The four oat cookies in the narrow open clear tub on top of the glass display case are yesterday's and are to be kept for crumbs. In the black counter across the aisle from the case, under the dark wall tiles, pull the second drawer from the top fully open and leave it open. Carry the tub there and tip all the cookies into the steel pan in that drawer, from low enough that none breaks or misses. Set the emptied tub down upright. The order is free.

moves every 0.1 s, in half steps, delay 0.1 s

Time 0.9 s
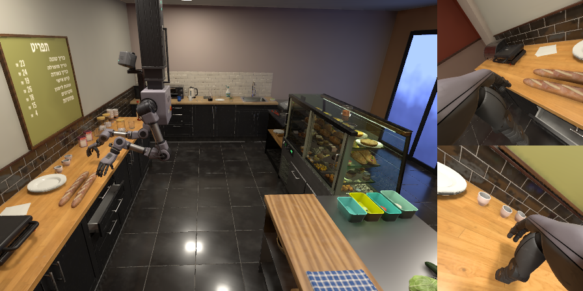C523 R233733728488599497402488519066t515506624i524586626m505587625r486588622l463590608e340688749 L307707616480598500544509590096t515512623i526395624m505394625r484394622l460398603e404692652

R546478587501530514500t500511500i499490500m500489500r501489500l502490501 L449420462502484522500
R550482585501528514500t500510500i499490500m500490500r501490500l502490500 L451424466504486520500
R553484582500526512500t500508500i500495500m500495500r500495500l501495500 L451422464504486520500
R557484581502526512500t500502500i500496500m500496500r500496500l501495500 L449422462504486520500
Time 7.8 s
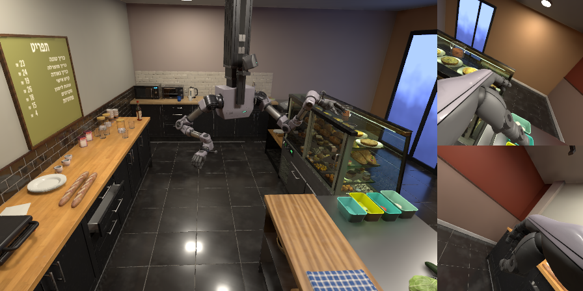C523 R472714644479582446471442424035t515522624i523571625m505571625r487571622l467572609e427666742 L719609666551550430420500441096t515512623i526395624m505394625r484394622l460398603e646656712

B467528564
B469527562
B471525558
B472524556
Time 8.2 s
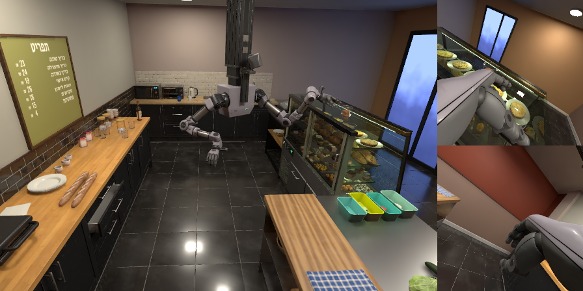C523 R499714652490582443486442419035t515522624i523571625m505571625r487571622l467572609e435666738 L737610721564550442433500426096t515512623i526395624m505394625r484394622l460398603e657656753

B474522551
B476521548
B478519543
B480517539
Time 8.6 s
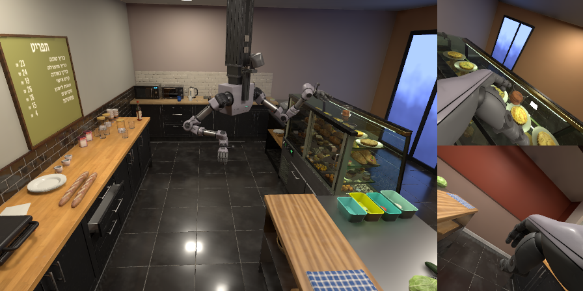C523 R519715661499582443499443418035t515522624i523571625m505571625r487571622l467572609e443666737 L743610767572550452445500416096t515512623i526395624m505394625r484394622l460398603e659656788

B483515535
B486514530
B487512527
B489510522
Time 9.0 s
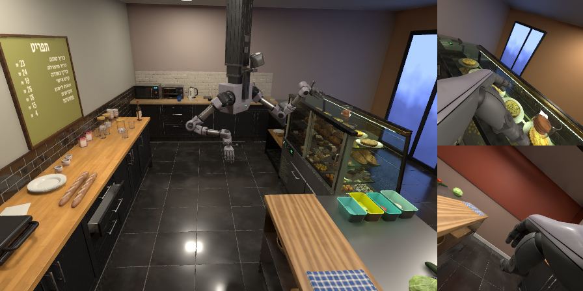C523 R531714669505582443507443418035t515522624i523571625m505571625r487571622l467572609e448666737 L744610798577550460454500411096t515512623i526395624m505394625r484394622l460398603e657656811

B491508518
B494506513
B496504508
hold
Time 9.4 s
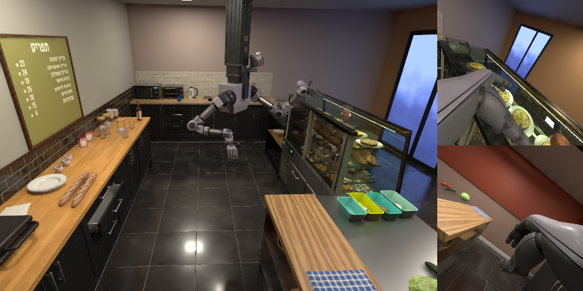C523 R537715674508582443511443419035t515522624i523571625m505571625r487571622l467572609e451666737 L742610813579550464459500409096t515512623i526395624m505394625r484394622l460398603e655656823

hold
hold
hold
hold
B503500499
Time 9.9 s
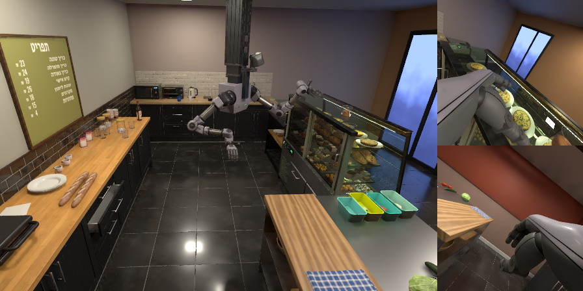C523 R537714674508582443511443419035t515522624i523571625m505571625r487571622l467572609e451666737 L742610813579550464459500409096t515512623i526395624m505394625r484394622l460398603e655656824

B514500495
B529500489
B540499485
B541499484
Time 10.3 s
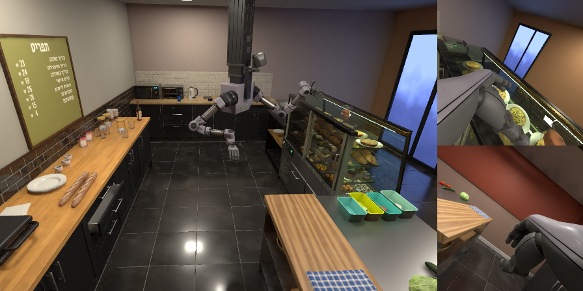C523 R541714669507582443510442419035t515522624i523571625m505571625r487571622l467572609e455666735 L749610804578550463457500410096t515512623i526395624m505394625r484394622l460398603e660656818

B534500487
B518500494
hold
hold
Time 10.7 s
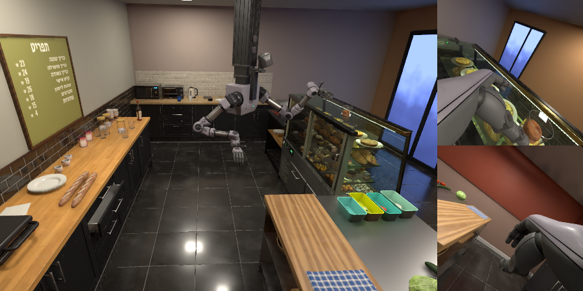C523 R547714661505582443507442419035t515522624i523571625m505571625r487571622l467572609e464666729 L759609789577550460454500411096t515512623i526395624m505394625r484394622l460398603e672656805

hold
hold
hold
L507506495
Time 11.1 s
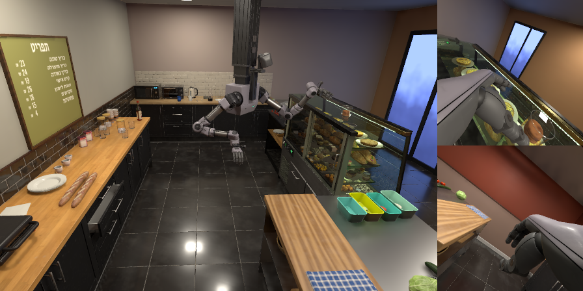C523 R546714662505582443507442419035t515522624i523571625m505571625r487571622l467572609e463666729 L758610790577550460454500411096t515512623i526395624m505394625r484394622l460398603e672656805

L516512489
L529520479
L541528468
L550536463
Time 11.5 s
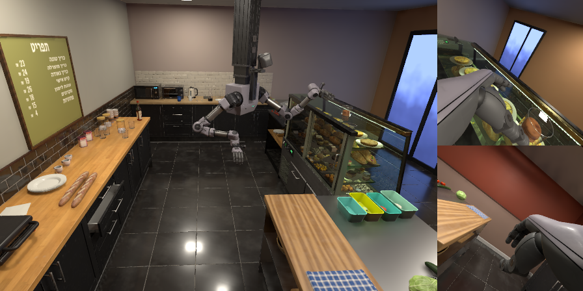C523 R546714662505582443507442419035t515522624i523571625m505571625r487571622l467572609e463666729 L763613787577550460454500411096t515512623i526395624m505394625r484394622l460398603e671656803

L558542459
L558542461
L555538466500500498500
L550534471
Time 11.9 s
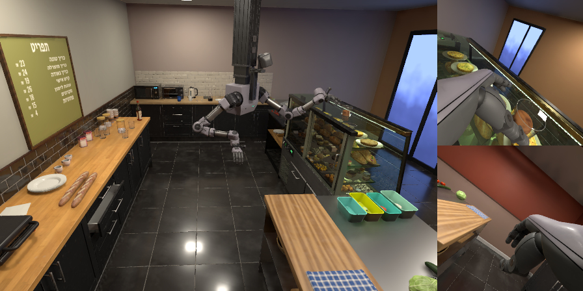C523 R546714662505582443507442419035t515522624i523571625m505571625r487571622l467572609e463666729 L775622778577550460454500411096t515512623i526395624m505394625r484394622l460398603e671654798

L544530476
L541526478
L537524481
L530520485
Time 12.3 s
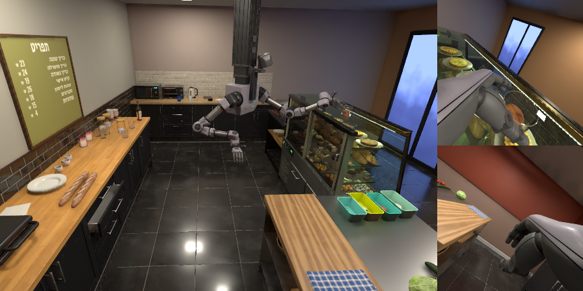C523 R546714662505582443507442419035t515522624i523571625m505571625r487571622l467572609e463666729 L785628772577550460454500411096t515512623i526395624m505394625r484394622l460398603e672649794

L522514488
L515510493
L509506496
L506502499
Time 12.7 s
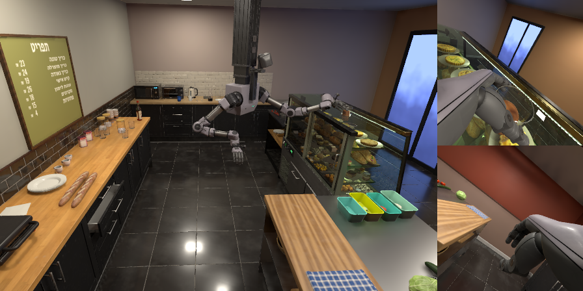C523 R546714662505582443507442419035t515522624i523571625m505571625r487571622l467572609e463666729 L790631770577550460454500411096t515512623i526395624m505394625r484394622l460398603e673646791

hold
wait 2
Lt500497501i500503501m500503500r500504500l501502501
L498502500t500496501i500505501m500505500r500505500l501503502
Lt500495501m500505500r500505500
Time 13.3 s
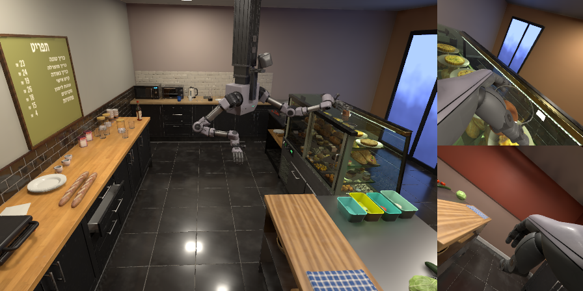C523 R546714662505582443507442419035t515522624i523571625m505571625r487571622l467572609e463666729 L790631770577550460454500411096t515511623i526396625m505395625r484396622l461399604e673645791

L500502500t500496501i500505500m500505500r500505500
L500502500t500494500i500505500m500505500r500505500l500502501
Li500505500m500505500r500505500l501502501
Lt500496500i500505500m500505500r500505500l501503501
